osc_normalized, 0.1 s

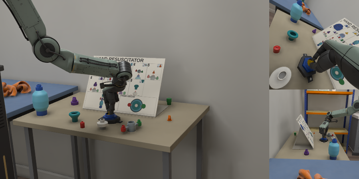R 491 -200 813, 6 7 -100, 64 76 9, 0, tips 20 42 148, 22 67 151, 8 54 76, -13 52 68. Base. Camera -890 -992 1328, 87 42 -25, 42 -91 -4

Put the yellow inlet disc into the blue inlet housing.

[0.000, 0.000, 0.000, 0.000, 0.000, 0.000, 0.97, -0.001, -0.008, 0.000, 0.000, 0.008, 0.001, 0.000, 0.000, 0.000, 0.000, 0.000, 0.000, 0.000, 0.000, 0.000]
